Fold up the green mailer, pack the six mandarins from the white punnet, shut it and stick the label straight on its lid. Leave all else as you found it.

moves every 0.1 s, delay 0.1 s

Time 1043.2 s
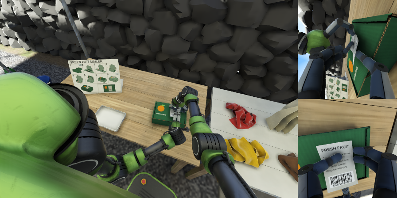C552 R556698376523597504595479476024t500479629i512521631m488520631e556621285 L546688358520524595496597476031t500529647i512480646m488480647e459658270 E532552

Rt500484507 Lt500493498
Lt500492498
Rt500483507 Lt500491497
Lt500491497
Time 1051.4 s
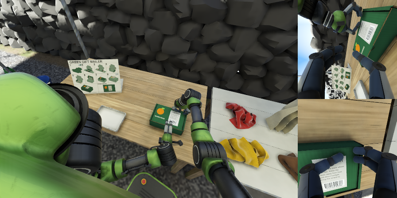C552 R561698371525597504593477473021t500483629i512521631m488520631e557629279 L528672333519524595496597477024t500521645i512480646m488480647e435655264 E532552

R498507482496499501500t500490504
R497507482496499501500
R497507482496499500500t500489505
R497507482496499500500t500488505
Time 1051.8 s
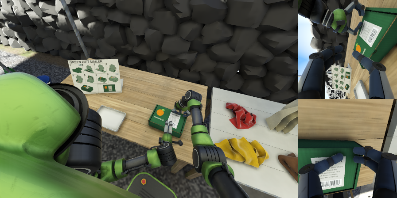C552 R559699365523597500594478475022t500482628i512521631m488520631e557632275 L528672333519524595496597477024t500521645i512480646m488480647e435655264 E532552

R497507482496500500500
R497507483497500500500t500488505
R497508483497500500500
R497508484497499500500t500488506
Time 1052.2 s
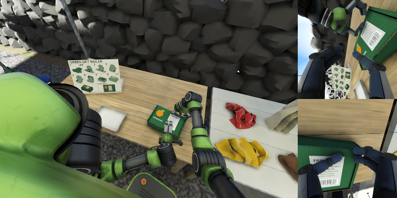C552 R559699361522598498594478476024t500480628i512521631m488520631e557634273 L528672333519524595496597477024t500521645i512480646m488480647e435655265 E532552

R498508486497499500500
R498508488
R499509490
hold
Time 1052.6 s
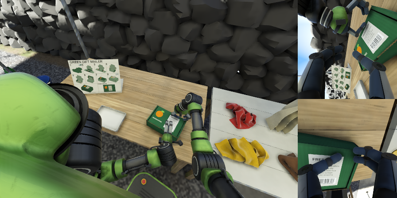C552 R558698358521598497595479476025t500479629i512521631m488520631e557637270 L528672333519524595496597477024t500521645i512480646m488480647e435655264 E532552

hold
Rt500488506
hold
R499510492497499499500
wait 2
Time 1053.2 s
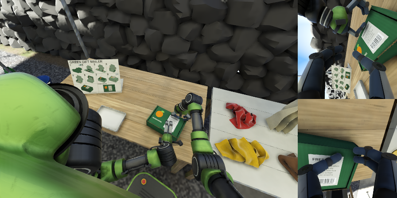C552 R558698358521598496595479476025t500479629i512521631m488520631e557637270 L528672333519524595496597477024t500521645i512480646m488480647e435655264 E532552

hold
Rt500488507 L498520494496507502500
L495541489492514505500
L491555485488518506500
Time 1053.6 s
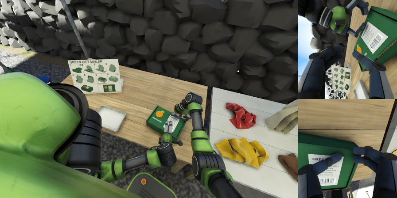C552 R558698358521598496595479476025t500479629i512521631m488520631e556637270 L528674332521525595495597476024t500521645i512480646m488480647e434654264 E532552

L490557484487518506500
L490557484487518506500
Rt500487506 L491556485488517505500
R500510492 L494545491490513503500
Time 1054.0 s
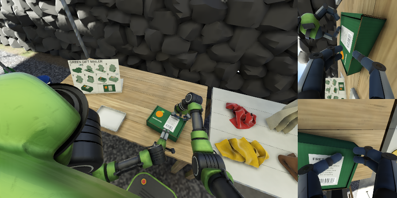C552 R558698358521598496595479476024t500479629i512521631m488520631e557637270 L525697326540542581479591463024t500521645i512480646m488480647e426651257 E532552

L499532498493508502500
L503517505496504501500
L506507509
L505501507
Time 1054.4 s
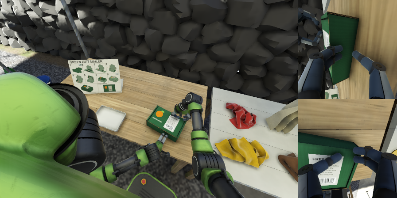C552 R558698358521598496595479476025t500479629i512521631m488520631e557637270 L525708326547550573473587458024t500521645i512480646m488480647e428651254 E532552

Rt500487506
hold
hold
R496510487501501499500
R492510481503501499500
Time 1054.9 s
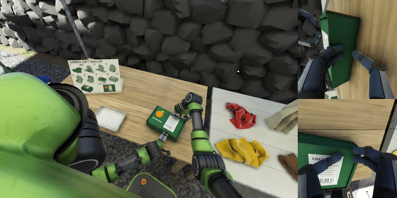C552 R558698358521598496595479476025t500478630i512521631m488520631e557637269 L526709327547550573473587458024t500521645i512480646m488480647e429652254 E532552

R489510476
R486509474 Li500497501
R485510473497498500500 Li500494503m500495502
R488509477497498500500 L503500503i500493503m500494502
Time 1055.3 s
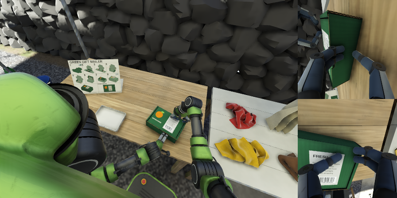C552 R555698354520598500595480474025t500479630i512521631m488520631e555642263 L525708327547550573473587458019t500521645i512485645m488484645e428651254 E532552

R489510479 Li500492503m500494502
R490509479496499499500 Lm500493502
R490509478 Li500491503m500492502
R489509478496499499500 Li500490504m500492503
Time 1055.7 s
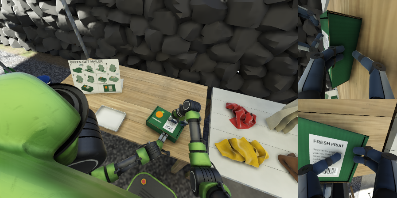C552 R551698348520598499595481476026t500477630i512521631m488520631e554645258 L525709327547550573473587458020t500521645i512484645m488484645e429651255 E532552

R489509478t500489505 Li500489504m500491503
R489509478497499499500t500490505 Li500488504m500490503
R490508479497499499500
R491506481t500491504 Li500487503m500490502
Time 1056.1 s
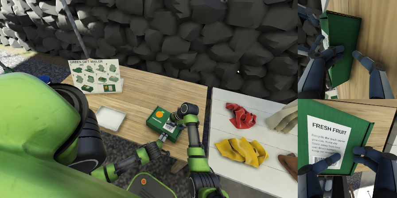C552 R547698341519598497595480477027t500477630i512521631m488520631e553649252 L525709327547550573473587458021t500521645i512483646m488482646e429651255 E532552

R493499485497499499500
R496492489 Li500486503m500489502
R499492494t500494503 Li500487503
R500494498t500499500 Lm500496501
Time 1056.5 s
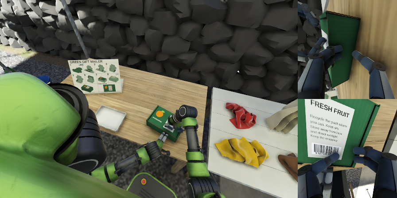C552 R545697336520598495595480478032t500471633i512521631m488520631e552650249 L526708327547550573473587458027t500521645i512477647m488476647e429652254 E532552

Rt500507497 Li500496501m500504499
Rt500509496 Li500499501m500507499
Rt500508496 Li500500501
R501500501 Li500502500m500504499
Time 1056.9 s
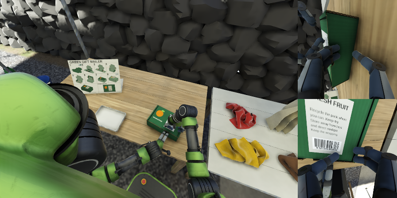C552 R545696336520598494595479478029t500474632i512521631m488520631e551650249 L526708327547550573473587458030t500521645i512473649m488476647e429652254 E532552

R505500513502500500500 Li500503499
R510500527503500499500 Li500504498
R513499537504501499500 Li500505498
R513499539504501498500 Li500505499
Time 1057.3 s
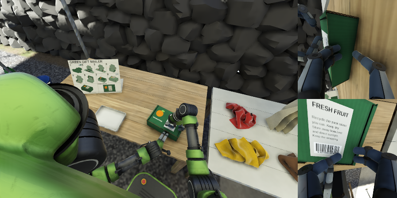C552 R546696340521598496595479478025t500478629i512521631m488520631e552648253 L526708328547550573473587458026t500521645i512475648m488480647e429652254 E532552

R513499539505501498500
R513500536
R511503529504501499500
R508506520
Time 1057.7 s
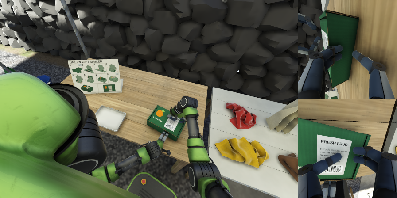C552 R551696356523597500594478476025t500478629i512521631m488520631e553640266 L526709327547550573473587458024t500521645i512480647m488480646e429652254 E532552

R503509510
R500510501
R496508493500499500500
R494508487499499500500t500498502
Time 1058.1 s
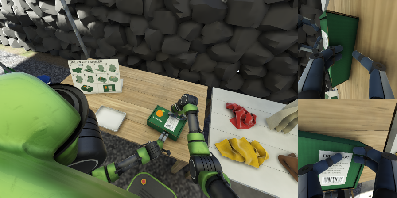C552 R553699360523597502594478474023t500481628i512521631m488520631e554639268 L526708327547550573473587458024t500521645i512480647m488480646e429652254 E532552

R491507482498499501500t500496503
R490506479497499501500
R489505478t500493505
R489505478497499500500t500492505
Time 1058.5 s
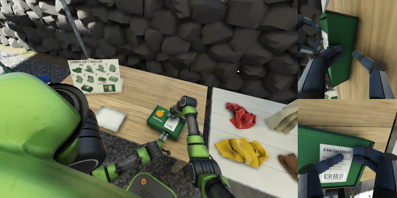C552 R550699356522598501595479476020t500483626i512521631m488520631e553641265 L526709327547550573473587458024t500521645i512480647m488480646e429652254 E532552

R489505478t500491506
R489505478497499500500t500490506
R488505478497499500500t500490506
R488505478t500489506
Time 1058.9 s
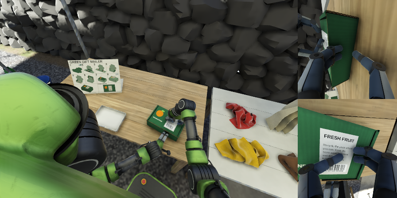C552 R546699349521598499595479477022t500482628i512521631m488520631e551645259 L526709327547550573473587458024t500521645i512480647m488480646e429652254 E532552

R489505477497499500500t500489506
R490504478t500489505
R491500482497499499500t500489505
R494495488t500489505
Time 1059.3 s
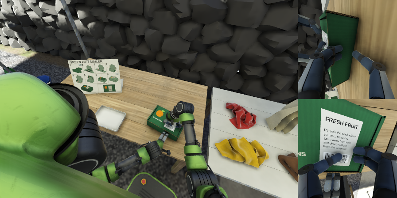C552 R543699344521598497595479478024t500480629i512521631m488520631e551647255 L526709327547550573473587458024t500521645i512480647m488480646e429652254 E532552

R499492502499500499500
R505492516501500499500t500494502
R509494529503501499500t500498500
R512496536504501499500t500506497
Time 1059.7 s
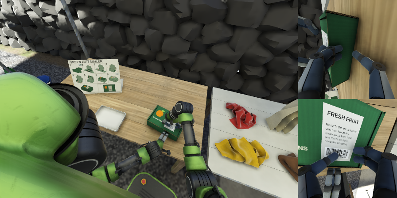C552 R542697344522598496595478479034t500470634i512521631m488520631e550646256 L526708327547550573473587458024t500521645i512480647m488480646e429652254 E532552

R512498538505502499500t500508496
R512500536505502498500t500508497
R509503529
R507506521503500499500
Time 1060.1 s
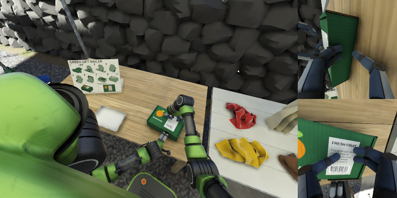C552 R546696359523597501594478475026t500477630i512521631m488520631e551638268 L526709327547550573473587458024t500521645i512480647m488480646e429652254 E532552

R503509510502500500500
R500510501
R496508493500500501500
R494508487t500498501
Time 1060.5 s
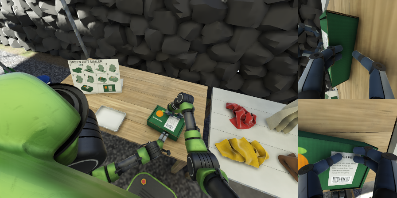C552 R547699363524597503594478474022t500481628i512521631m488520631e552637270 L526708327547550573473587458024t500521645i512480647m488480646e429652254 E532552

R492507482497499501500t500496502
R490506479497499501500t500494503
R489505478496499501500t500493505
R489505478t500492505
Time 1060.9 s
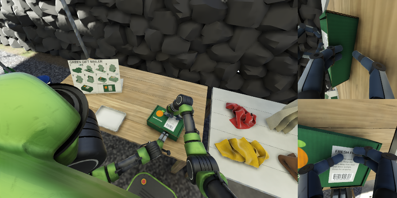C552 R544699358522598502595479476020t500483626i512521631m488520631e551640266 L526709327547550573473587458024t500521645i512480647m488480646e429652254 E532552

R489505478497499500500t500491506
R489505478497499500500t500490506
R489505478497499500500
R489505478497499500500t500489506
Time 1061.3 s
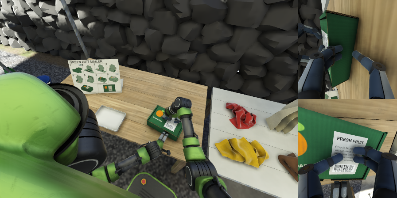C552 R541699352521598499595480477022t500482628i512521631m488520631e550643262 L526709327547550573473587458024t500521645i512480647m488480646e429652254 E532552

R489505478497499500500
R489504478497499500500t500489505
R491499482497499500500
R494493485t500490505
